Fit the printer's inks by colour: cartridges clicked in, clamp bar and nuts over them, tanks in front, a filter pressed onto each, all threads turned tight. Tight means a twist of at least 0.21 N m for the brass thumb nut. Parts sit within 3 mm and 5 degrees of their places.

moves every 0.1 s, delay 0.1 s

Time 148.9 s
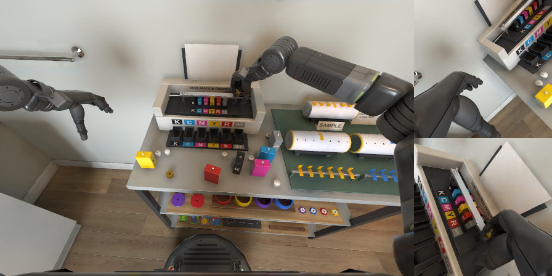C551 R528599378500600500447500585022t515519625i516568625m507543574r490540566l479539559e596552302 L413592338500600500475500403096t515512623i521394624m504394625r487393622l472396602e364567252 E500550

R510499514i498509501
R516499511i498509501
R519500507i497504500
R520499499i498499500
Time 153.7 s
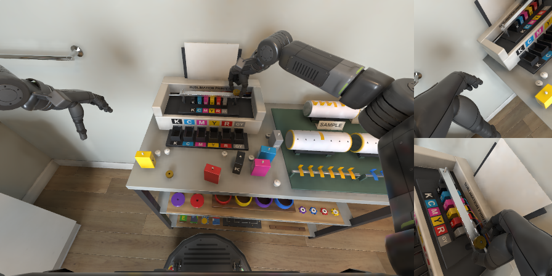C552 R527598386500600500447500585025t515519625i515574625m507543574r490540566l479539559e590552305 L413591337500600500475500403096t515512623i521394624m504394625r487393622l472396602e364566252 E500550

R511499494
R519499489
R523499487
R518499487
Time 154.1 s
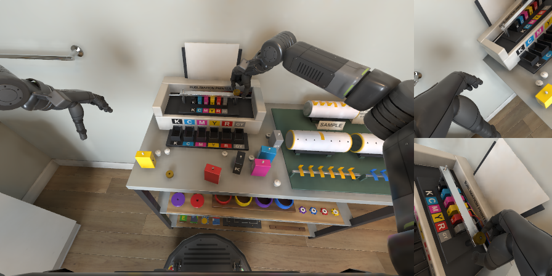C552 R531598385500600500447500585026t515519625i515577626m507543574r490540566l479539559e594552303 L413591337500600500475500403096t515512623i521394624m504394625r487393622l472396602e365566252 E500550

R512499484i500493500
R505499479i501490499e514496491
R494499479i502491499
R484499483i502492499
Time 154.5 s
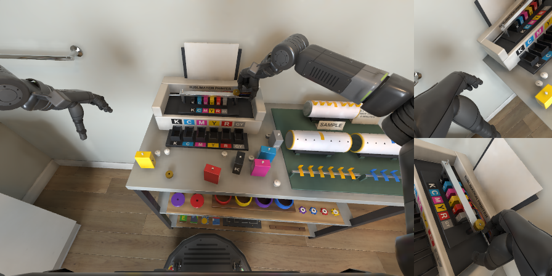C552 R536598380500600501448500585027t515519625i513578626m507543574r490540566l479539559e600552299 L413591337500600500475500403096t515512623i521394624m504394625r487393622l472396602e364566251 E500550

R478500493i501497500
R478500503i500502501
R481500512
R487499518i499503500
